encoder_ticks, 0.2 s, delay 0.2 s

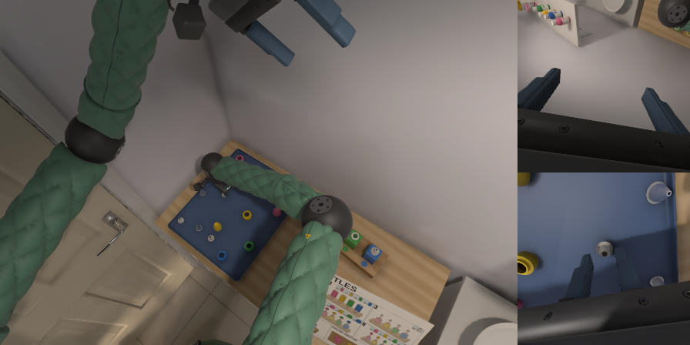R joints 80 16 -113 80 -97 63 -84, 812 29 55, 0 0 -100, 48 88 0, 30. L joints 91 -6 -35 86 -95 97 -115, 659 -281 913, 0 -75 -67, 42 61 -68, 110. Torso joints 918. Base. Camera 335 -315 1169, 46 17 -87, 25 -97 -6
2956,2235,766,2954,949,2766,1089,30,3088,1980,1653,3027,971,3149,744,110,918,0,0,2048

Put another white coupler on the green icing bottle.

2953,2233,765,2949,948,2764,1087,30,3088,1979,1653,3026,971,3149,744,110,918,0,0,2048
